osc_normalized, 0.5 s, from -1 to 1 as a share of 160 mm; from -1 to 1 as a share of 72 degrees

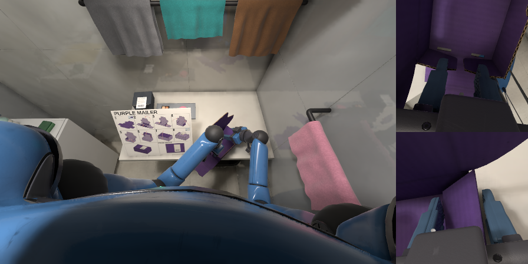R 518 -104 34, 41 56 -72, 81 -59 0, 51. L 376 -26 68, 7 -6 -100, -59 -81 1, 37. Base. Camera 86 13 802, 47 7 -88, 15 -99 0

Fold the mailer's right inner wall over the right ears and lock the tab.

[0.003, -0.003, -0.002, 0.002, 0.000, 0.003, 0.76, 0.000, 0.000, 0.000, 0.000, 0.000, 0.000, 0.18, 0.000, 0.000, 0.000]
